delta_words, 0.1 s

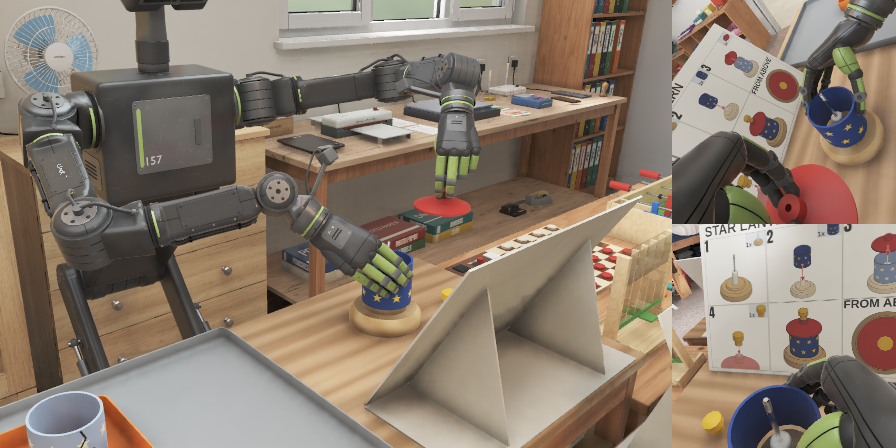R 94 468 1030, 56 70 44, 62 0 -79, 78, tips 14 2 125, 21 95 126, 4 95 125, -12 91 121, -28 92 108. L 207 374 1166, 0 100 0, 12 0 99, 16, tips 15 -30 124, 23 -61 125, 6 -60 124, -10 -43 56, -22 -41 51. Base. Camera 1373, 1 36 93, 100 -3 0

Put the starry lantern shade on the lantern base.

R down 4 close 15t500514500i499491501m500495500r500500500l500500500 L right 0 close 15t502488497i499508497m500504498r500500500l500500500 B500500500
